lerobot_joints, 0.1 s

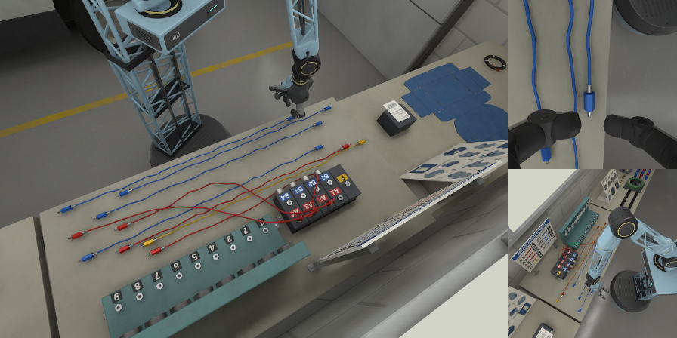R joints 7 49 20 119 -36 18 -107, 589 117 82, -3 7 -100, -85 52 7, 22, tips 0 -23 158, 30 125 157, 0 22 160, -30 125 157. Torso joints 723. Base. Camera 796 -588 907, -19 40 -89, 84 54 6
{"j1.pos": 6.8, "j2.pos": 48.8, "j3.pos": 20.1, "j4.pos": 119.3, "j5.pos": -35.6, "j6.pos": 18.3, "j7.pos": -107.2, "grip.pos": 14, "thumb_x.pos": 0.0, "thumb_y.pos": -23.5, "thumb_z.pos": 157.6, "index_x.pos": 30.3, "index_y.pos": 124.9, "index_z.pos": 156.9, "middle_x.pos": 0.0, "middle_y.pos": 21.7, "middle_z.pos": 159.7, "ring_x.pos": -30.3, "ring_y.pos": 124.9, "ring_z.pos": 156.7, "t1.pos": 722.9, "forward.pos": 0.0, "left.pos": 0.0, "turn_left.pos": 0.0}

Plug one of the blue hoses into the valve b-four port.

{"j1.pos": 6.1, "j2.pos": 51.1, "j3.pos": 18.5, "j4.pos": 118.9, "j5.pos": -36.9, "j6.pos": 16.3, "j7.pos": -107.2, "grip.pos": 14, "thumb_x.pos": 0.0, "thumb_y.pos": -23.2, "thumb_z.pos": 157.5, "index_x.pos": 30.3, "index_y.pos": 124.7, "index_z.pos": 157.6, "middle_x.pos": 0.0, "middle_y.pos": 21.6, "middle_z.pos": 159.8, "ring_x.pos": -30.3, "ring_y.pos": 124.9, "ring_z.pos": 156.7, "t1.pos": 722.8, "forward.pos": 0.0, "left.pos": 0.0, "turn_left.pos": 0.0}
